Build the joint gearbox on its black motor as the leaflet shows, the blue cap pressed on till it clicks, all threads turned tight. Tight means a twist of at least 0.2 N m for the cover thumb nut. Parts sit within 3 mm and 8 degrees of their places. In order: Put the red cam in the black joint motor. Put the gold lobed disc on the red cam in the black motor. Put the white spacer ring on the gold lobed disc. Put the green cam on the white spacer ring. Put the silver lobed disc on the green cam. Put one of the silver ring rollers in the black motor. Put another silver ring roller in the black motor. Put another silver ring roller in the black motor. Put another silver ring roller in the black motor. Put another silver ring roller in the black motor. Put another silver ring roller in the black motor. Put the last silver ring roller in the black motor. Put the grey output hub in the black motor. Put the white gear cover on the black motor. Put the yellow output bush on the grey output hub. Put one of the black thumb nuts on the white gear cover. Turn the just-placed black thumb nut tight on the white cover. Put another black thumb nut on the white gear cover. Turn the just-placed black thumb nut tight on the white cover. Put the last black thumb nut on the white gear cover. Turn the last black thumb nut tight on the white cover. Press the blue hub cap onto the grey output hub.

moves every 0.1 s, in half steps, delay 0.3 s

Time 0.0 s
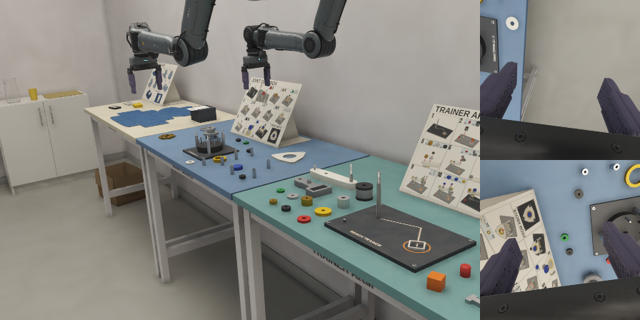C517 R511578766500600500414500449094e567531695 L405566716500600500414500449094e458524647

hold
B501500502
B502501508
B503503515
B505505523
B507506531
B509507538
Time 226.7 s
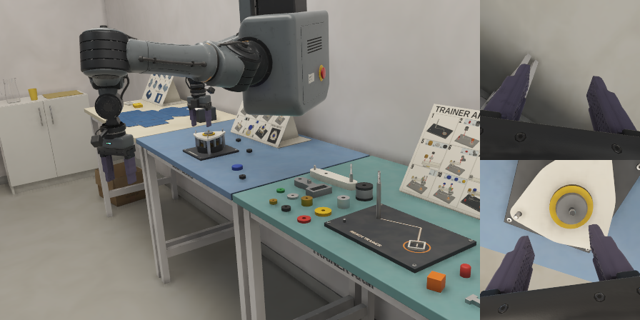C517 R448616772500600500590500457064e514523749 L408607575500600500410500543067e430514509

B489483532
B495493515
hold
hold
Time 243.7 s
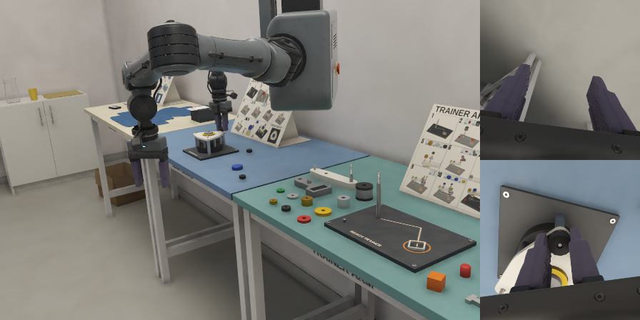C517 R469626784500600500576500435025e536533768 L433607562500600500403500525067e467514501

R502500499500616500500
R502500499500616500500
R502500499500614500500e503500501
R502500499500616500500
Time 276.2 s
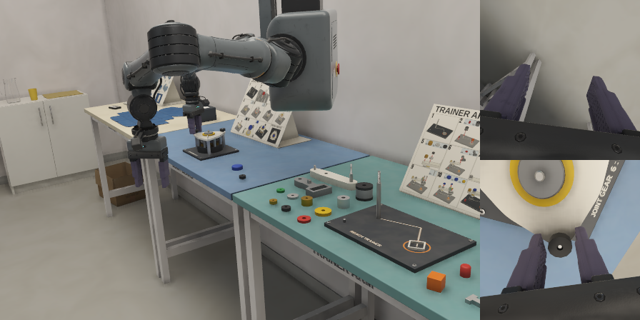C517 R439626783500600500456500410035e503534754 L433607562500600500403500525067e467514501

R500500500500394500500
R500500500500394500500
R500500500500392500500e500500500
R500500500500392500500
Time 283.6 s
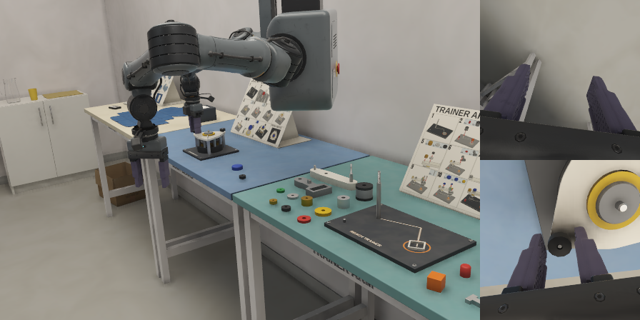C517 R439626783500600500563500422035e502529754 L433607562500600500403500525067e467514501

R501502502500394500500e498502501
R499500498500392500500
R500500500500392500500e500502500
R500500500500392500500
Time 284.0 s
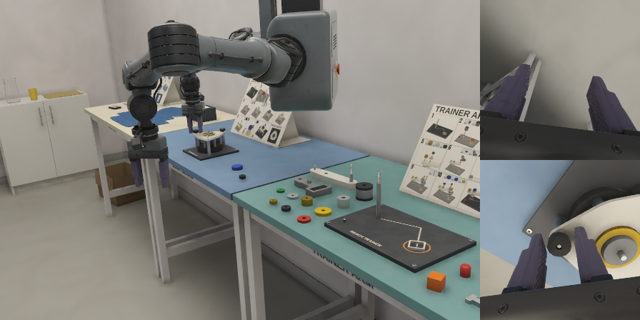C517 R439626783500600500600500493035e502529754 L433607562500600500403500524067e467514501

R501500502500394500500e501504502
R497498499500394500500
R500502500500392500500e501500502
R500500500498392501500e502504503
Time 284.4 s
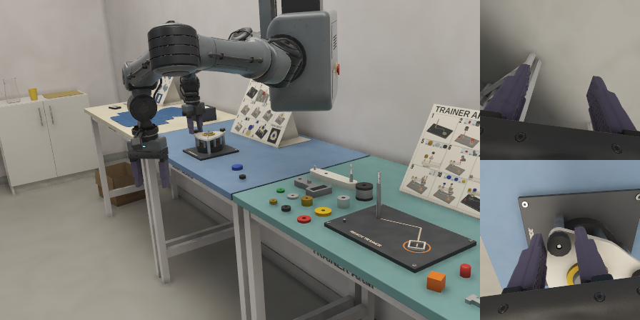C517 R439626783501600500579499561035e502529754 L433607562500600500403500525067e467514501

R503500501500394500500
R500500500500392500500e499500503
R499500498500392500500
R501500502500394500500e500494500
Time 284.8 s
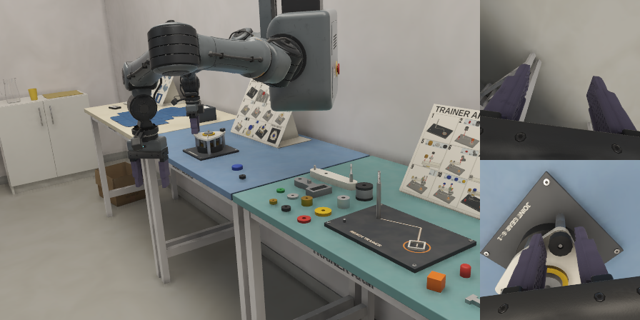C517 R439626783500600500509500600035e502529754 L433607562500600500403500525067e467514501

R501500502500418500465
R500500500500460500500
hold
hold
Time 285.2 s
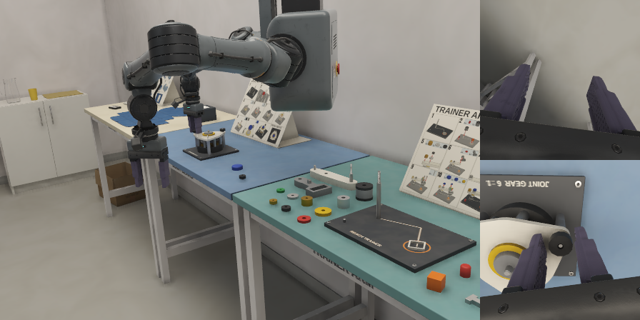C517 R439626783500600500427500569035e502528754 L433607562500600500403500525067e467514501

hold
hold
hold
hold
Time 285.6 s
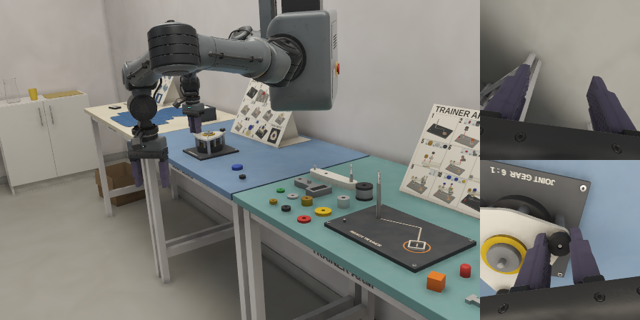C517 R439626783500600500421500561025e502528754 L433607562500600500403500525067e467514501

R500500500500526500500
R500500500500568500500
R500500500500598500500
R500500500500606500500
R500500500500608500500
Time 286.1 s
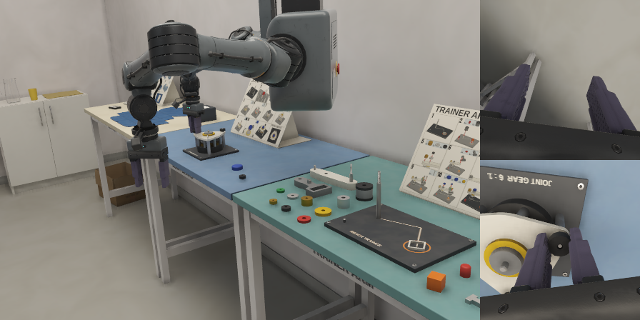C517 R439626783500600500426500567024e502528754 L433607562500600500403500525067e467514501

R500500500500608500500
R500500500500608500500
R500500500500606500500
R500500500500606500500
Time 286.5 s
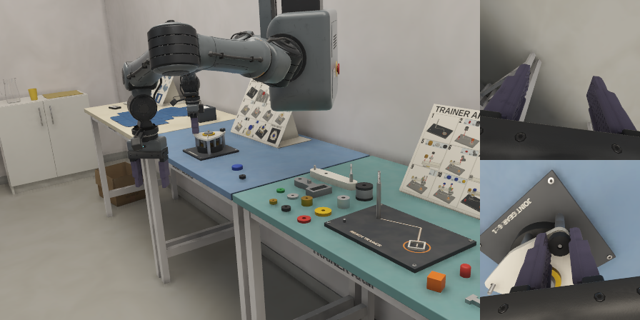C517 R439626783500600500506500600024e502532754 L433607562500600500403500525067e467514501

R500500500500608500500e504504499
R500500500500608500500
R500500500500606500500e503500498
R500500500500608500500e499494498
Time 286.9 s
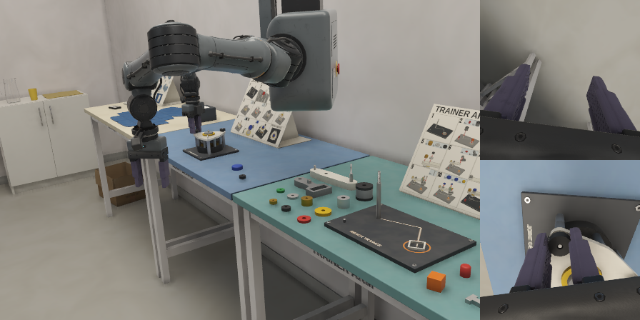C517 R439626783500600500577500563024e502536754 L433607562500600500403500525067e467514501

R500502500500608500500
R500502500500608500500e498500501
R500502500500606500500
R500502500500606500500e498500501
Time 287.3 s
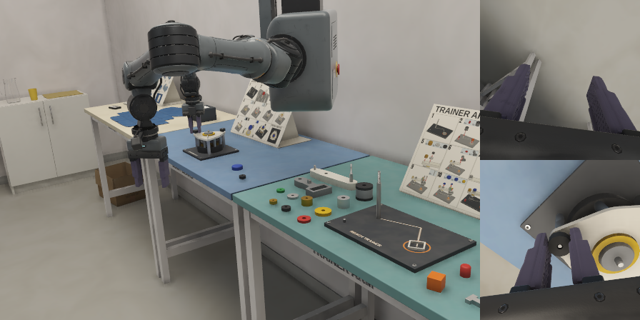C517 R439626783500600500600500497024e503536754 L433607562500600500403500525067e467514501

R500502500500608500500e503496501
R500502500500608500500
R500502500500608500500e503500501
R500502500500608500500
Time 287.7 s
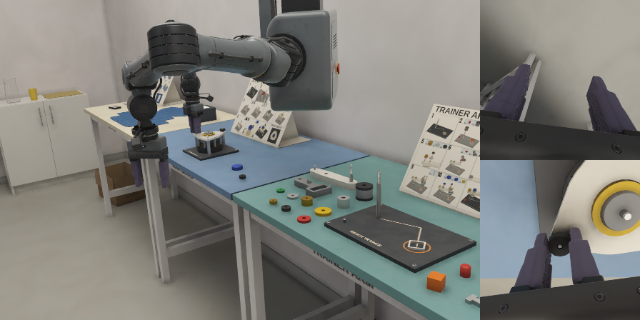C517 R439626783500600500557500418024e503536754 L433607562500600500403500525067e467514501

R500502500500606500500e498500501
R500502500500606500500e498494501
R500502500500608500500
R500502500500608500500e498502501
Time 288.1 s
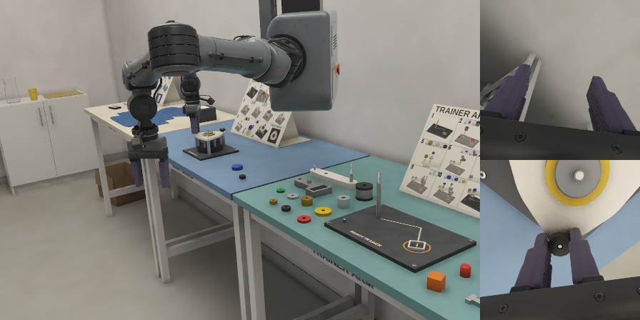C517 R439626783500600500478500402024e503536754 L433607562500600500403500525067e467514501

R500502500500608500500
R500502500500584500500
R500502500500540500500
hold
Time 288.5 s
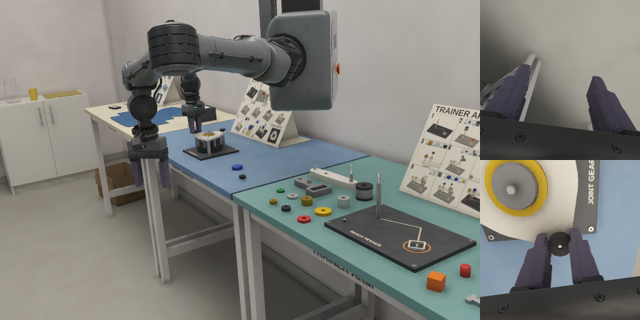C517 R439626783499600500414500450024e503536755 L433607562500600500403500525067e467514501

hold
R500502500500498500511
hold
hold
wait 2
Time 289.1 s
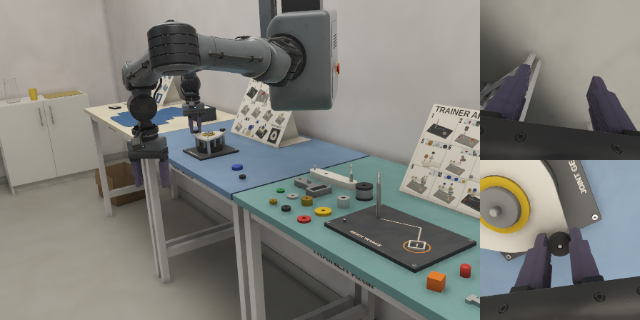C517 R439626783500600500403500475024e503537754 L433607562500600500403500525067e467514501

hold
R500498500500492500500
R500498500500454500500
R500500500500414500500e498486501
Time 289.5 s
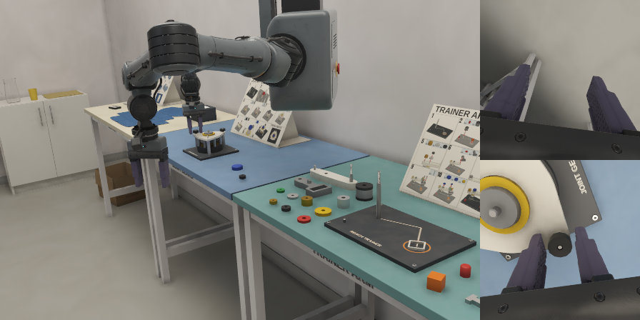C517 R439627783500600500403500475035e503537754 L433607562500600500403500525067e467514501

R500500500500396500500
R500500500500394500500
R500500500500392500500
R500500500500392500500e496478498
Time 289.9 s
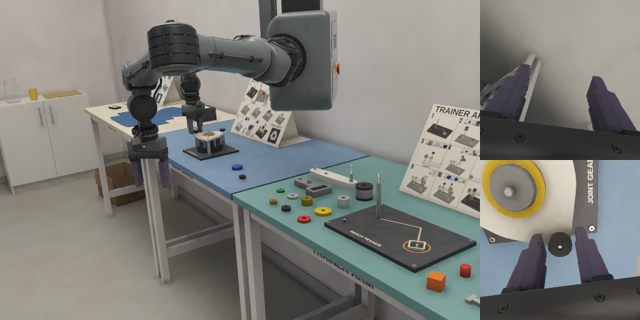C517 R439627783500600500423500436035e503536755 L433607562500600500403500525067e467514501

R500500500500394500500
R500498500500394500500
R500500500502392499500
R500500500500392500500e497498499
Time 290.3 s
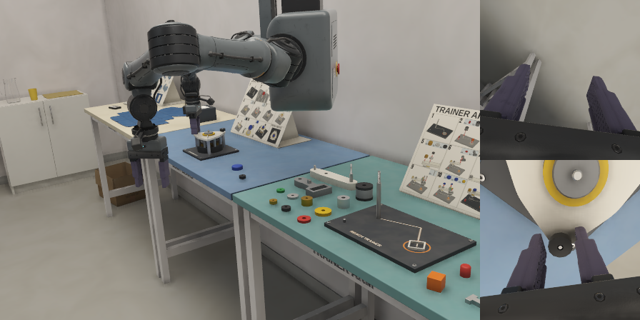C517 R439627784500600500496500400035e503532754 L433607562500600500403500525067e467514501

R500500500500394500500
R503502501500394500500e501502502
R500500500500392500500
R500500500500394500500e498500501
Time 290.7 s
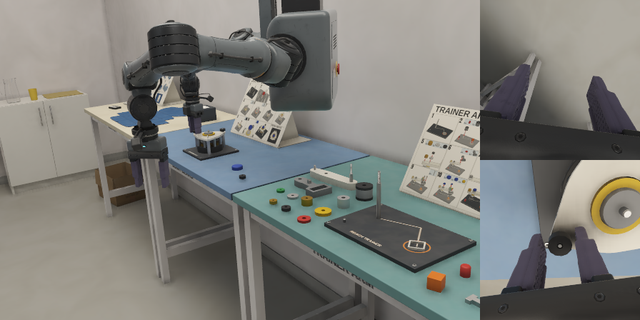C517 R439626783500600500563500422035e502530754 L433607562500600500403500524067e467514501

R499498498500392500500e500504500
R500500500500392500500
R501502502500394500500e498500501
R500500500500394500500
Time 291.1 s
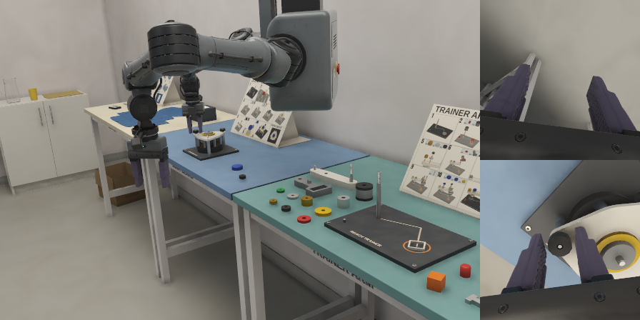C517 R439626783500600500600500503035e502529754 L433607562500600500403500525067e467514501

R500500500500392500500e501502502
R499500498500392500500e501506502
R502500499500394500500e504504502
R498500501500394500500
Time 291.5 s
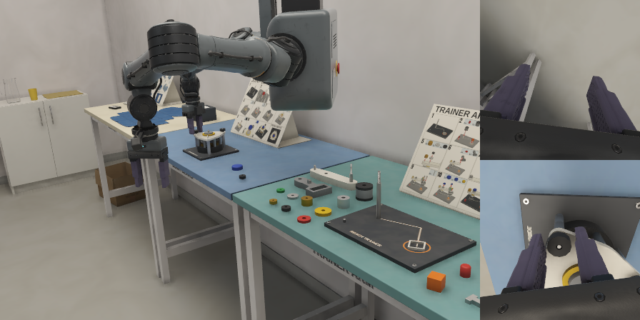C517 R439626783501600500565500576035e502529753 L433607562500600500403500525067e466514501

R498500501500392500500e500502500
R500498500500392500500
R503502501500394500500e504500502
R500500500500400500465
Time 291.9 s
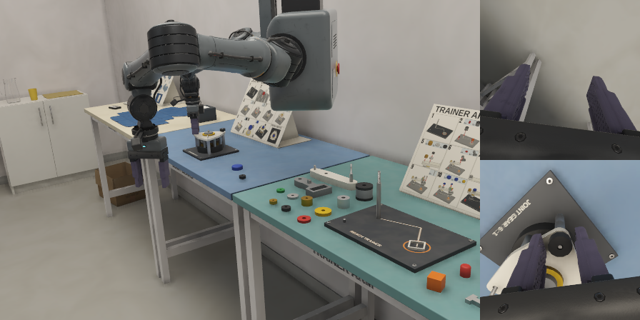C517 R439626783500600500488500599035e502529754 L433607562500600500403500525067e467514501

R500500500500438500500
hold
R501500502500498500500
hold
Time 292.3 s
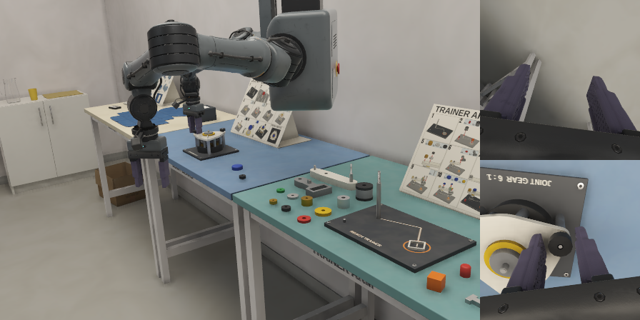C517 R439627783500600501423500564035e502529754 L433607562500600500403500525067e467514501

hold
R500500500499508498500
R500500500499546498500
R500500500500586500500
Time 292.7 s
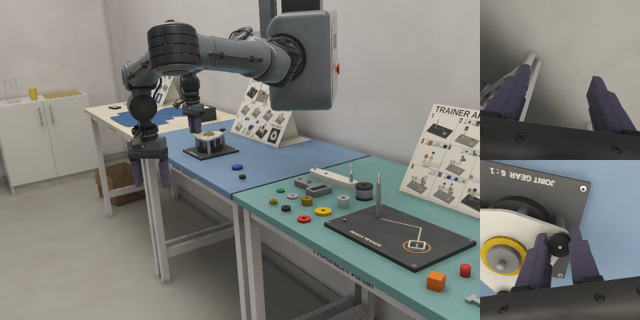C517 R439626783500600501421499561024e502528754 L433607562500600500403500524067e467514501

R501500502500604500500
R503500501500606500500
R502500499500608500500
R502500499500608500500
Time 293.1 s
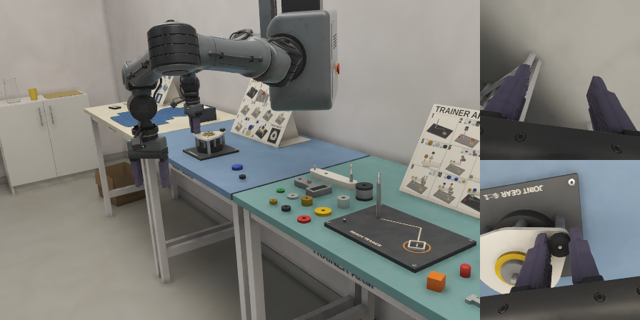C517 R439626783500600500455500589024e502530754 L433607562500600500403500525067e467514501

R502500499500608500500
R502500499500608500500
R502500499500606500500e506504501
R502500499500606500500
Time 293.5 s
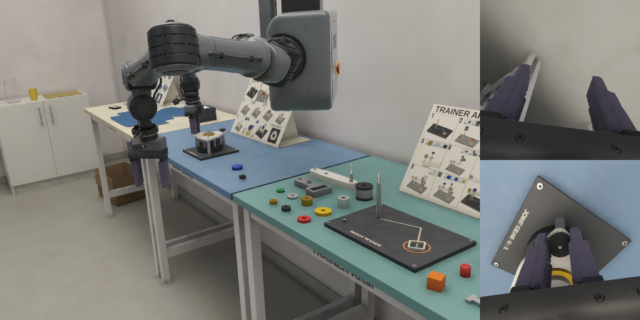C517 R439627783500600500526500597024e502534754 L433607562500600500403500525067e467514501

R502500499500606500500e504498502
R502500499502608499500e500494500
R502500499500608500500
R502500499499606498500e498498497
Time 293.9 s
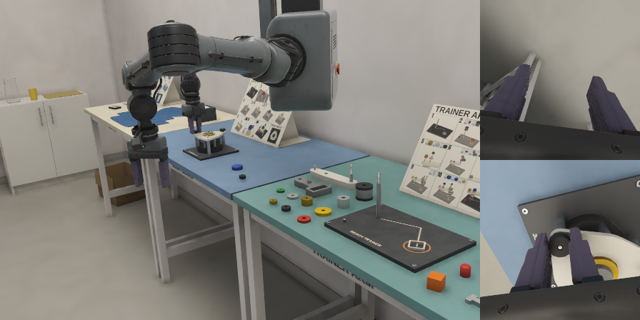C517 R439627784500600500593500537024e503536754 L433607562500600500403500525067e467514501

R502500499499606498500
R501500497499608498500e493498497
R499500498499608498500
R499500498499608498500e497500495
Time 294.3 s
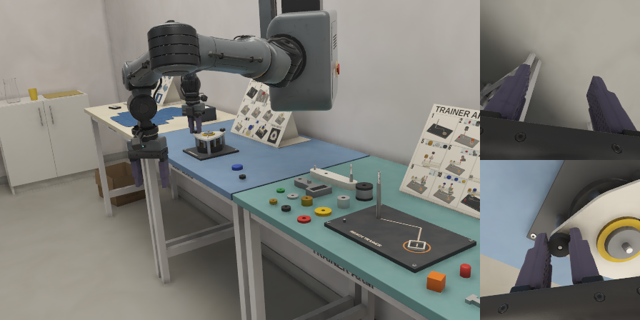C517 R439627784500600500590500457024e503536755 L433607562500600500403500525067e467514501

R500500500500608500500
R500500500500606500500e497502499
R500500500500608500500e494494499
R499500498500608500500
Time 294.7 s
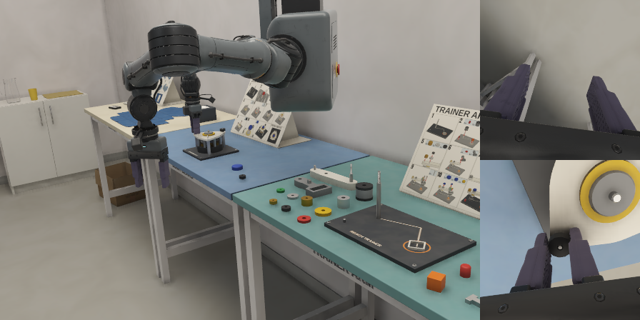C517 R439627783500600500539500408024e503536754 L433607562500600500403500525067e467514501

R500500500500608500500e500502500
R500500500500608500500e502498499
R500500500500606500500e502498499
R500500500500600500500
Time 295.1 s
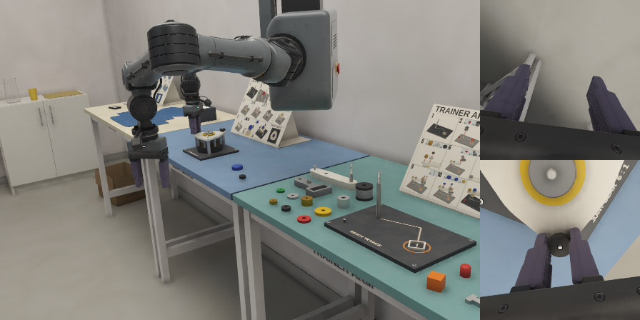C517 R439627783500600500459500409024e503536754 L433607562500600500403500525067e466514501

R500500500500562500500
hold
hold
R500500500500500500500
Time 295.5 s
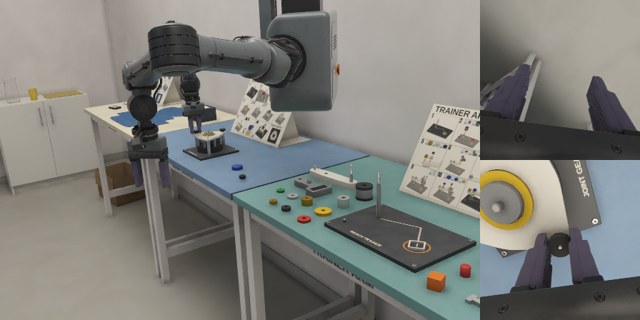C517 R439627783500600500404500472024e503537754 L433607562500600500403500525067e467514501

R500500500500500500511
hold
hold
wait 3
R500500500500494500500
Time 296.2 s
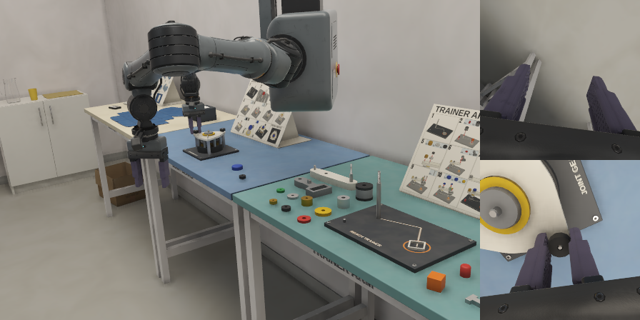C517 R439627783500600500403500475024e503537754 L433607562500600500403500525067e467514501

R500500500500456500500
R500500500500414500500
R500500500500396500500
R500500500500392500500e500482500
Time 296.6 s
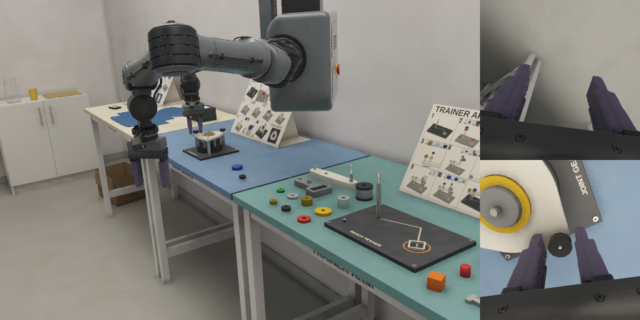C517 R439627783500600500404500473035e503537754 L433607562500600500403500525067e467514501

R500500500500392500500
R500500500498392501500
R500500500500392500500
R500500500500392500500e495478496
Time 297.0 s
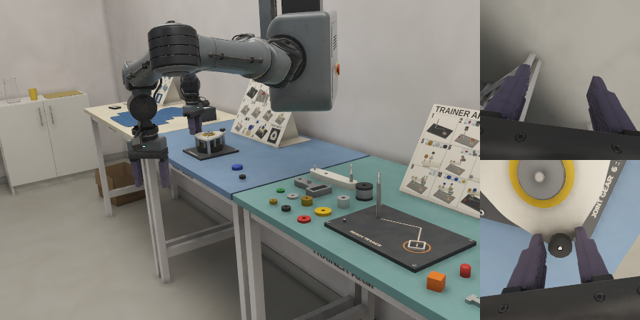C517 R439627783500600500447500415035e503534754 L433607562500600500403500525067e467514501

R499500498500394500500
R498500501500394500500e496494498
R501500502500392500500
R503500501500392500500e502506503
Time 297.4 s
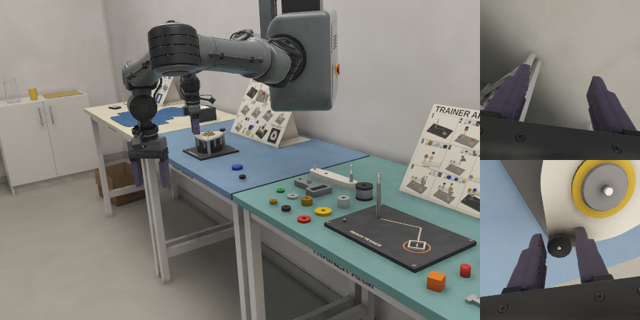C517 R439627783500600500527500404035e502531754 L433607562500600500403500524067e467514501

R500498500500394500500
R500500500500394500500e498500501
R497500499500392500500
R501502502500392500500e498502501
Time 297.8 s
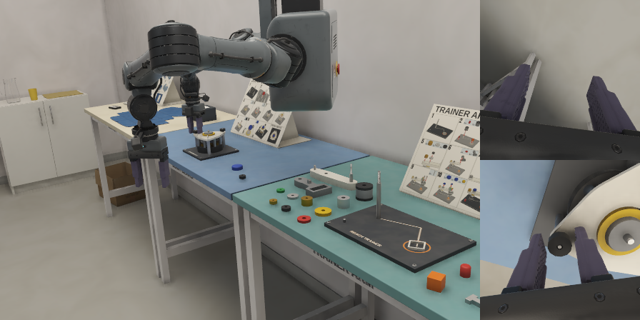C517 R439627783500600500593500463035e502530754 L433607562500600500403500525067e467514501

R500500500500394500500
R503500501500394500500e502500503
R499498498500392500500e501504502
R500500500500392500500
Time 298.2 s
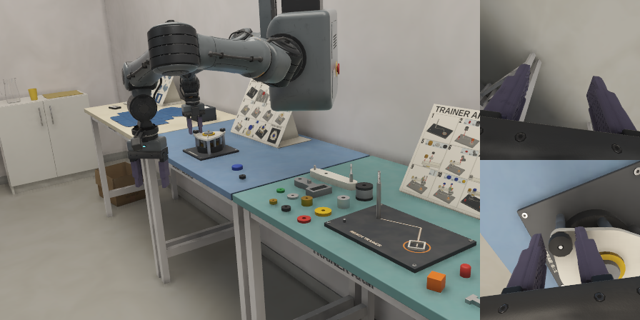C517 R439627783500600500590500544035e502530753 L433607562500600500403500525067e467514501

R500500500500394500500e501502502
R500500500500394500500
R501502502500392500500e501502502
R500498500500392500500
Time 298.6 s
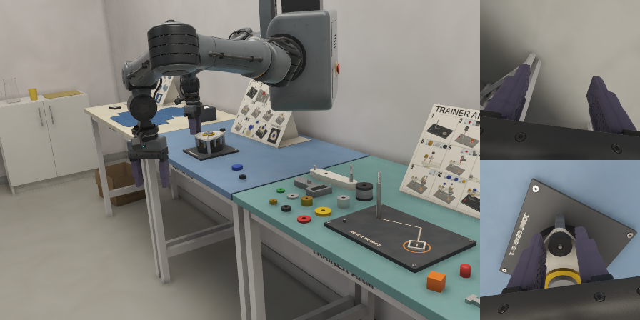C517 R439627783500600500538500592035e502529754 L433607562500600500403500525067e467514501

R500500500500392500500e501502504
R500500500500400500465
R503502501500440500500
R500500500500480500500
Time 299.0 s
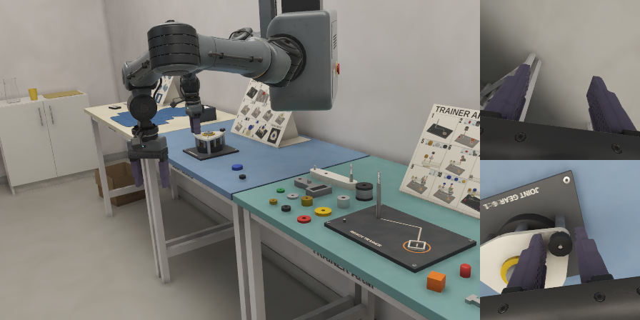C517 R439627783500600501449500586035e502529754 L433607562500600500403500525067e467514501

hold
hold
hold
R500500500499508498500
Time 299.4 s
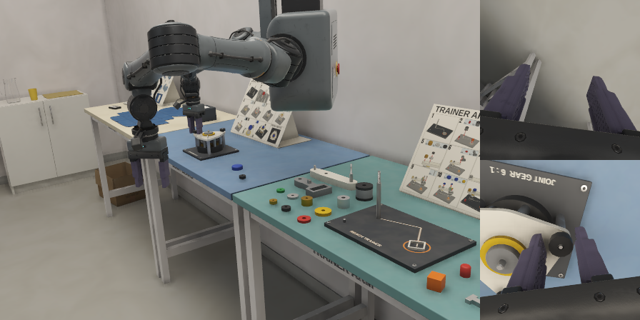C517 R439627783500600500421500561035e502529754 L433607562500600500403500525067e467514501

R500500500500546500500
R500500500500586500500
R500500500500604500500
R500500500500608500500
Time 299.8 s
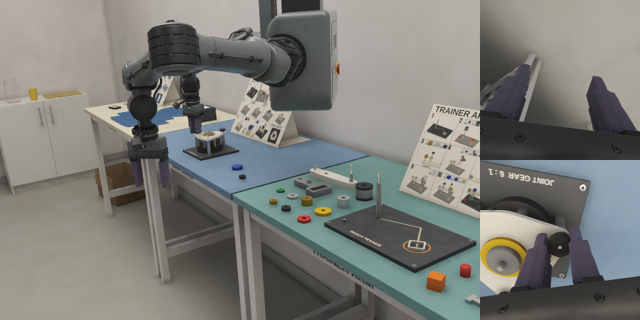C517 R439627783500600500422500563025e502529754 L433607562500600500403500525067e467514501

R500498500500606500500
R500498500500606500500
R500498500500608500500
R500498500500608500500
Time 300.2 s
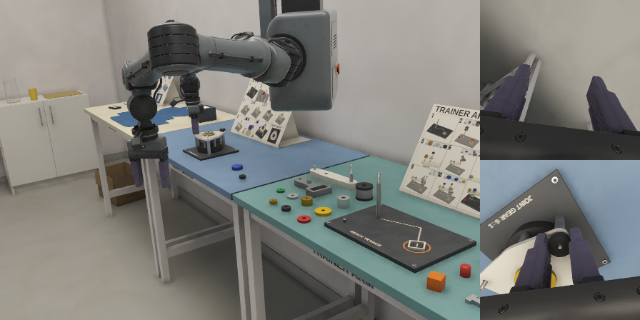C517 R439627783500600500495500600025e502533754 L433607562500600500403500525067e467514501

R500498500500606500500e504502499
R500498500501606502500e503494505
R500498500501608502500
R500498500500608500500e498498501
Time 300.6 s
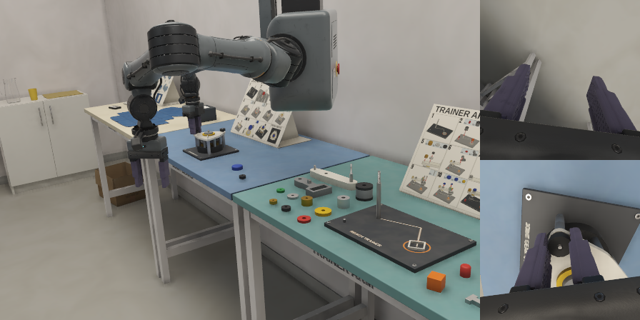C517 R439627783501600500570500571025e502536754 L433607562500600500403500525067e467514501

R500498500500608500500
R500498500500606500500e500498500
R500498500500608500500
R500498500500608500500e500498500
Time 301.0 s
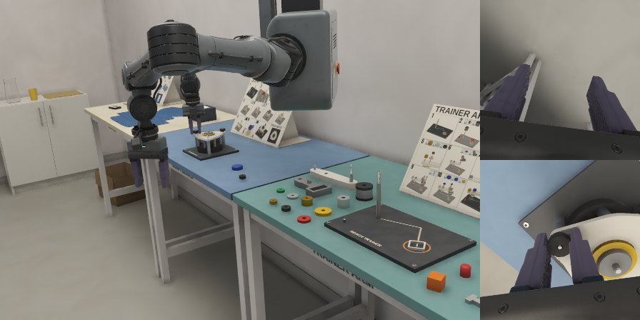C517 R439627783500600500600500497025e503536754 L433607562500600500403500525067e466514501

R500498500500608500500
R500498500500608500500e500498500
R500498500500608500500e500492500
R500498500500606500500
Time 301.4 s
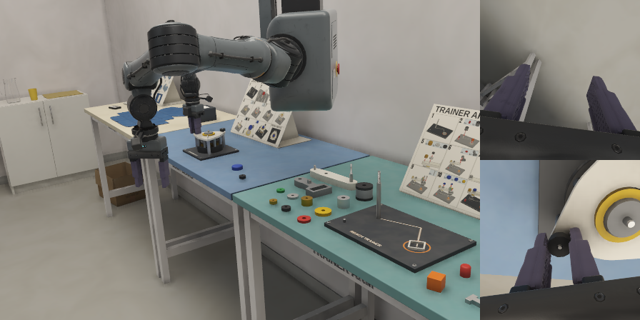C517 R439627783500600500565500424025e503536754 L433607562500600500403500525067e467514501

R502498499500608500500e504500502
R502498499500610500500e504494502
R500498500500610500500
R500498500500610500500e500500500
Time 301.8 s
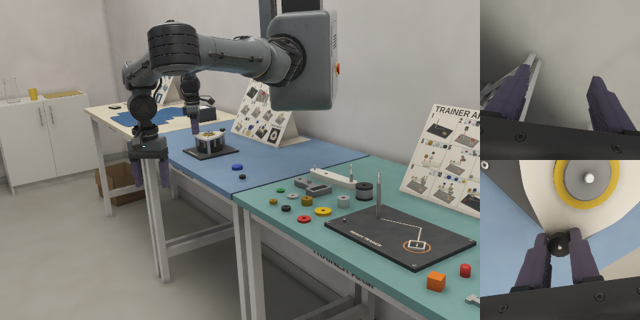C517 R439627783500600500489500401025e503537754 L433607562500600500403500525067e467514501

R500498500500610500500
R498498501500604500500
R498498501500566500500
hold
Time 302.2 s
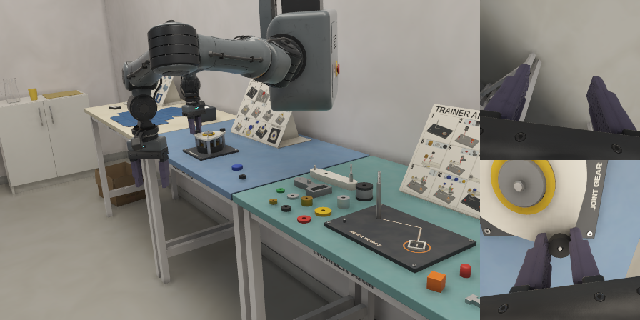C517 R439627783500600500420500440025e503536754 L433607562500600500403500525067e467514501

hold
hold
R500500500501502502511
hold
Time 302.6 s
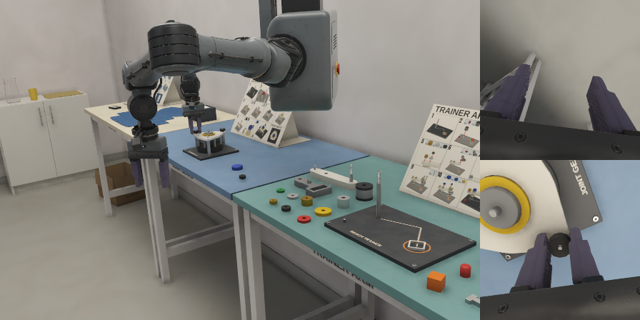C517 R439627783500600500403500474024e503538754 L433607562500600500403500525067e467514501

hold
hold
hold
R501500502500502500500
